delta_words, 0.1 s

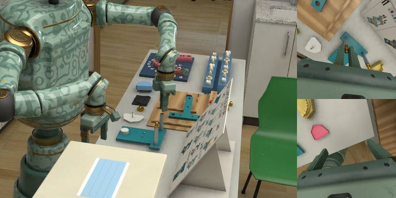R -138 853 1400, 0 100 0, -40 0 -92, 110. L 96 854 1693, 0 100 0, 30 0 -95, 12. Base. Camera 974, 2 44 90, 100 -4 0

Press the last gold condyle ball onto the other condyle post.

R right 0 L away 1 close 12 B500500500
